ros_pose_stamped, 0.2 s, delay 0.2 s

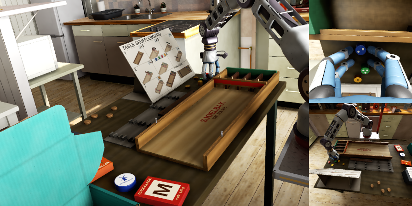R 855 -391 22, 0 0 -100, -4 100 0, 33, tips 19 -25 147, 18 25 147, -18 26 146, -18 -24 146. Base. Camera 227 961 543, 55 -74 -39, -82 -55 -12
pose: {position: {x: 0.8551, y: -0.3907, z: 0.0217}, orientation: {x: 0.021, y: -1.000, z: -0.002, w: 0.000}}
gripper: {position: 0.0334}
thumb: {thumb_x: 0.0187, thumb_y: -0.0247, thumb_z: 0.1469}
index: {index_x: 0.0184, index_y: 0.0246, index_z: 0.1471}
middle: {middle_x: -0.0184, middle_y: 0.0255, middle_z: 0.1463}
ring: {ring_x: -0.0184, ring_y: -0.0244, ring_z: 0.1464}
base: {forward: 0.0000, left: 0.0000, turn_left: 0.000}

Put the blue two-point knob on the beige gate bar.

pose: {position: {x: 0.8548, y: -0.3908, z: 0.0196}, orientation: {x: 0.021, y: -1.000, z: -0.001, w: 0.000}}
gripper: {position: 0.0242}
thumb: {thumb_x: 0.0187, thumb_y: -0.0197, thumb_z: 0.1459}
index: {index_x: 0.0184, index_y: 0.0191, index_z: 0.1461}
middle: {middle_x: -0.0184, middle_y: 0.0210, middle_z: 0.1463}
ring: {ring_x: -0.0184, ring_y: -0.0209, ring_z: 0.1464}
base: {forward: 0.0000, left: 0.0001, turn_left: 0.000}
